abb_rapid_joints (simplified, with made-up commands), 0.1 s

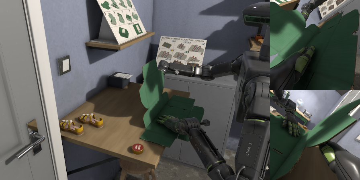R joints 52 38 -44 74 113 -71 -67, 540 -124 962, 2 43 -90, 10 90 43, 28, tips 53 105 74, 27 144 97, 4 153 102, -17 145 97, -40 122 86. L joints 5 46 -32 132 39 -49 3, 369 100 877, 20 -23 -95, -62 72 -31, 30, tips 55 -104 74, 27 -143 97, 6 -155 100, -17 -145 97, -39 -122 86. Torso joints 446. Base. Camera 217 996 1515, 34 -85 -41, -93 -38 1
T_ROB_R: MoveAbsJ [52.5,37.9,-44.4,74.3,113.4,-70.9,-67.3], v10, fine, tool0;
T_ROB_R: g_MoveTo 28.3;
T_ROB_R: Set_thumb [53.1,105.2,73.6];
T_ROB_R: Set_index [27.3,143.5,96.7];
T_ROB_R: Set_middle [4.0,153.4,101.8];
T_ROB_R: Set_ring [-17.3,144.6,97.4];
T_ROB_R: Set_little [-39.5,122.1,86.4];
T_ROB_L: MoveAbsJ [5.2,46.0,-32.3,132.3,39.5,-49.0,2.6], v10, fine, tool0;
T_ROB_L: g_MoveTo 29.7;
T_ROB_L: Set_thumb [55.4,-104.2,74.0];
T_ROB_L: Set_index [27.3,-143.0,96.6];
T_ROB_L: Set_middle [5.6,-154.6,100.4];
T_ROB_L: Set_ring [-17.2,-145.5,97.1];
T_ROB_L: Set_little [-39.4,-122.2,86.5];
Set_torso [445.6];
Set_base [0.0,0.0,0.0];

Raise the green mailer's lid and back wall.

T_ROB_R: MoveAbsJ [52.2,38.1,-44.3,74.8,113.4,-70.8,-67.3], v20, fine, tool0;
T_ROB_R: g_MoveTo 30.3;
T_ROB_R: Set_thumb [58.0,103.7,73.1];
T_ROB_R: Set_index [26.3,143.5,96.7];
T_ROB_R: Set_middle [4.0,152.6,102.4];
T_ROB_R: Set_little [-39.9,123.5,83.2];
T_ROB_L: MoveAbsJ [5.7,45.7,-32.6,131.8,39.5,-50.9,3.2], v50, fine, tool0;
T_ROB_L: g_MoveTo 15.0;
T_ROB_L: Set_thumb [55.4,-103.8,74.5];
T_ROB_L: Set_index [26.3,-138.8,101.5];
T_ROB_L: Set_middle [4.1,-148.3,107.6];
T_ROB_L: Set_ring [-18.7,-147.2,93.4];
T_ROB_L: Set_little [-40.0,-123.6,85.0];
Set_base [0.0,0.3,0.0];
